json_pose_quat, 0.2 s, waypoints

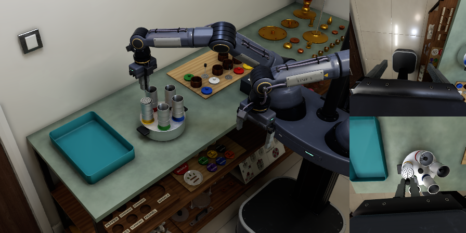R 491 -570 1063, 0 0 -100, -100 -6 0, 12. L 445 -33 1129, 0 0 -100, 0 -100 0, 110. Base. Camera 1230 483 2011, -49 -57 -66, -75 66 -2
{"right": {"position": [0.491, -0.570, 1.063], "rotation": [0.000, 0.727, -0.686, -0.001], "gripper": 0.012}, "left": {"position": [0.445, -0.033, 1.129], "rotation": [0.001, -1.000, 0.000, 0.001], "gripper": 0.110}, "base": [0.000, 0.000, 0.000]}

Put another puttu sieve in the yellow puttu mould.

{"right": {"position": [0.491, -0.570, 1.033], "rotation": [0.001, 0.726, -0.687, 0.001], "gripper": 0.000}, "left": {"position": [0.444, -0.033, 1.129], "rotation": [0.000, -1.000, 0.000, 0.000]}, "base": [0.001, 0.000, 0.000]}
